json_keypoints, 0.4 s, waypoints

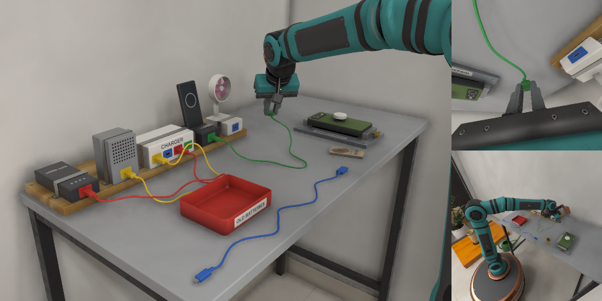R 625 -449 77, 32 -40 -86, 77 63 0, 16. Camera 131 576 431, 49 -78 -39, -85 -53 0
{"arm": {"points": [586.7, -401.2, 180.5, 611.4, -460.0, 77.3, 638.9, -437.4, 77.2]}}

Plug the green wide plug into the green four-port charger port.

{"arm": {"points": [592.0, -242.6, 185.8, 645.5, -273.9, 82.6, 652.8, -255.3, 82.7]}}
